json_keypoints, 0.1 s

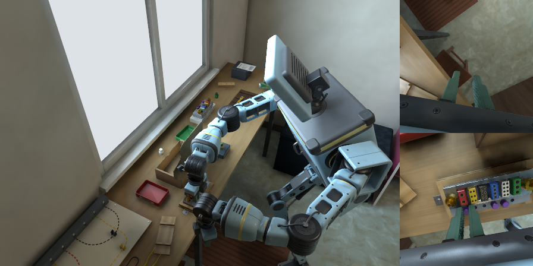R 603 39 830, 1 -1 -100, -66 -76 0, 11. L 612 258 866, 0 0 -100, -7 100 0, 26. Base. Camera 756 835 1941, -16 -73 -67, -97 22 -1
{"right": {"points": [601.6, 40.4, 950.3, 612.6, 50.6, 830.2, 592.5, 27.5, 830.3]}, "left": {"points": [612.1, 257.2, 985.6, 610.4, 280.5, 865.6, 613.4, 234.7, 865.5]}, "base": [0.0, 0.0, 0.000]}

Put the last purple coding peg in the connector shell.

{"right": {"points": [601.9, 40.1, 948.5, 609.2, 46.4, 828.4, 596.1, 31.3, 828.5]}, "left": {"points": [612.4, 257.3, 985.2, 610.7, 280.6, 865.3, 613.7, 234.8, 865.2]}, "base": [0.1, 0.1, 0.000]}
